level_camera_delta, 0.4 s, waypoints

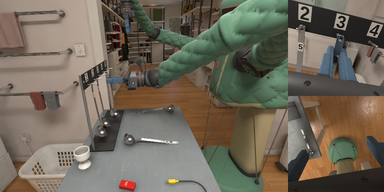R -95 -40 1061, 0 100 0, 1 0 100, 110. L -158 169 660, -100 0 -1, -1 0 100, 11. Camera 405, -1 35 94, 100 4 0

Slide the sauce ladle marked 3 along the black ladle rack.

R500500500500500500500 L478503499500500499489
